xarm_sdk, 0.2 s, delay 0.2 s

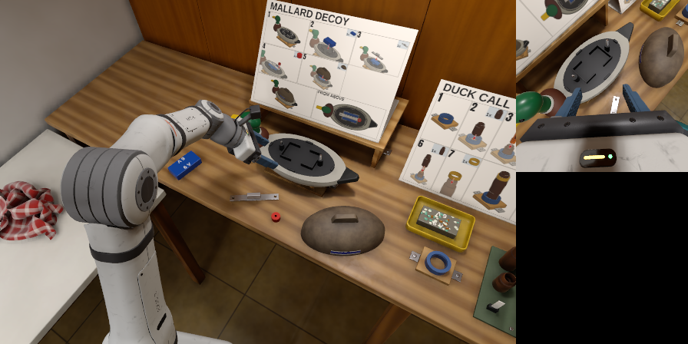R 615 -103 163, 28 -55 -79, -89 -45 0, 74. Base. Camera 26 -263 900, 57 19 -80, 20 -98 -9
arm.set_servo_cartesian([614.5, -103.0, 162.5, -180.0, -38.0, -63.0])
arm.set_gripper_position(570)
base.move(0.0, 0.0, 0.0)

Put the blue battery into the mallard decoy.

arm.set_servo_cartesian([628.3, 1.3, 162.5, -179.7, -37.7, -52.3])
base.move(0.2, 0.0, 0.0)
